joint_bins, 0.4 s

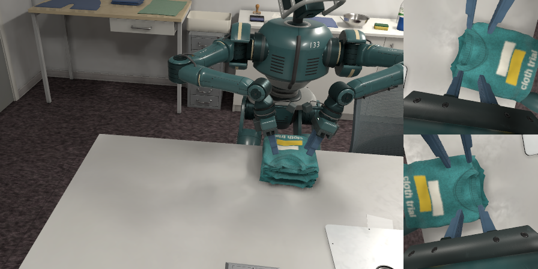R joints 87 39 -88 106 -89 72 -27, 456 -70 840, 8 33 -94, 99 5 10, 33. L joints 107 33 -111 108 -80 54 -18, 449 45 842, 12 -33 -94, -99 -3 -11, 33. Torso joints 266. Base. Camera 1613 -212 1559, -86 -7 -51, -11 99 3

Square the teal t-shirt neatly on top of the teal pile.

124 119 128 103 131 126 110 77 119 121 130 105 133 129 111 77 128 128 128 128
